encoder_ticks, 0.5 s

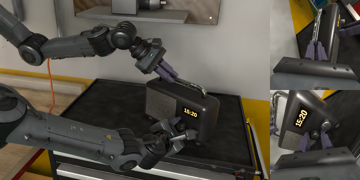R joints 52 18 -80 38 5 30 -73, 735 -83 59, 64 74 -21, 41 -56 -72, 37. L joints 37 -2 -30 75 4 -63 142, 729 24 187, 74 -11 -66, -63 -45 -63, 12. Torso joints 608. Base. Camera 492 -721 523, 14 88 -45, 99 -15 1
2635,2256,1137,2477,2106,2393,1217,37,2472,2023,1708,2900,2090,1332,3668,12,608,0,0,2048

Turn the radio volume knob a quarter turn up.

2603,2362,1136,2641,2121,2338,1214,37,2475,2024,1704,2897,2096,1332,3671,27,608,0,0,2048
